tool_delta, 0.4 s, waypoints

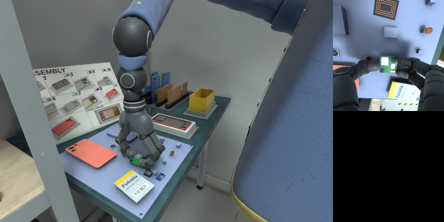R -87 352 426, 1 100 0, 87 -1 -49, 37, tips 0 -30 158, 15 29 160, -15 29 160. Camera 366, 0 39 92, 100 -1 0

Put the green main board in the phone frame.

R499500496500500500496t500502499i500498499m500498499
